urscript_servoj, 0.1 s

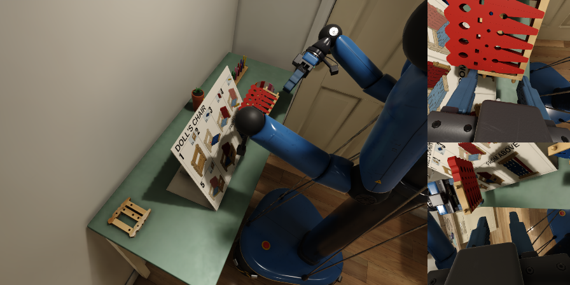R joints 5 -19 131 53 -100 5, 332 -63 237, 13 78 -61, 16 -63 -76, 32. L joints 11 -18 124 44 -98 -87, 357 117 177, 20 -66 -73, -98 -14 -14, 60. Torso joints 839. Base. Camera 151 667 784, 34 -52 -79, -79 -61 6
servoj([0.0944, -0.3345, 2.2926, 0.9288, -1.7510, 0.0830]) # right
rq_move(167) # right
servoj([0.1996, -0.3149, 2.1701, 0.7593, -1.7164, -1.5102]) # left
rq_move(92) # left
set_torso([0.839])
set_base([0.000, 0.000, 0.0000])

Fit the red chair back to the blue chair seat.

servoj([0.0439, -0.3448, 2.1373, 0.6978, -1.5950, -1.5374]) # left
rq_move(119) # left
set_base([0.000, 0.000, 0.0002])
